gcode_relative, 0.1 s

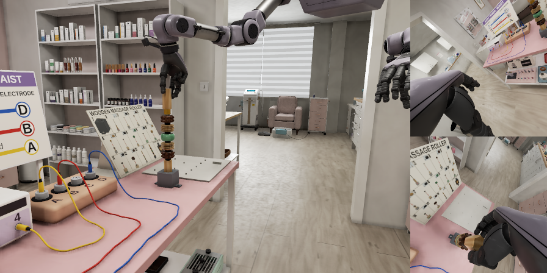R 587 -306 1103, 34 15 -93, -85 -37 -37, 34, tips 15 21 124, 23 70 125, 5 70 126, -12 43 55, -28 40 50. L 292 316 1098, 20 14 -97, -97 19 -17, 96, tips 15 12 123, 26 -105 124, 5 -106 125, -16 -106 122, -40 -102 103. Base. Camera 1165 587 1141, -63 -75 -18, -77 64 1

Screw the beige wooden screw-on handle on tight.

T1 G91 G1 X-0.1 Y-0.4 Z0.2 A0.1 B0.1 C12.1 S44.9
T1 M100 (ring) 0.0 -1.0 3.0
T1 M100 (little) 0.0 0.0 1.0
